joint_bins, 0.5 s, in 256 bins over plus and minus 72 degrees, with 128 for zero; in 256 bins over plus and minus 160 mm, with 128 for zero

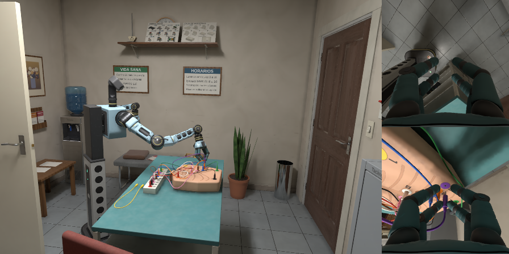R joints 37 41 0 68 8 -104 -17, 490 -604 128, -4 -43 -90, 99 -10 0, 17, tips 18 -16 131, 19 17 131, -19 10 131, -19 -12 131. L joints 60 78 -52 128 87 -104 -133, 372 318 207, 0 10 -100, 100 -1 0, 24, tips 19 20 131, 19 -20 131, -19 -20 131, -19 21 132. Torso joints 727. Base. Camera -598 -1904 693, 59 79 -19, 80 -59 2

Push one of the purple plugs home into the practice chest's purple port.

127 128 128 128 128 129 128 39 128 128 128 128 128 128 128 128 128 128 128 128 128 128 128 128 128 128 128 54 128 128 128 128 128 128 128 128 128 128 128 128 128 128 128 128
